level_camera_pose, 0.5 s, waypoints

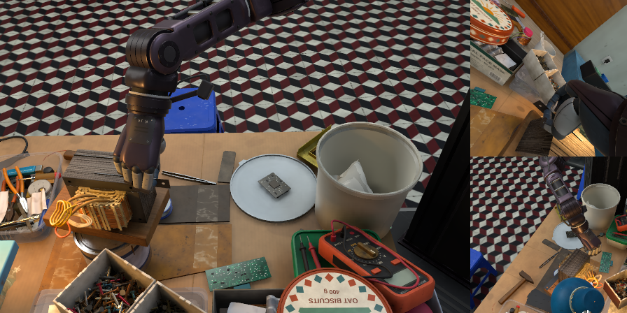R -140 518 453, -9 100 2, -16 0 -99, 0, tips 15 33 90, 16 43 91, 6 37 61, -8 34 54, -18 33 49. Camera 740, -1 71 70, 100 2 0
R465629363491600502484500401000t500500500i500500500m500500500r500500500l500500500

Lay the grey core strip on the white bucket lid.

R481629361491600502484500401000t504523483i505480483m500500496r500500496l501501496
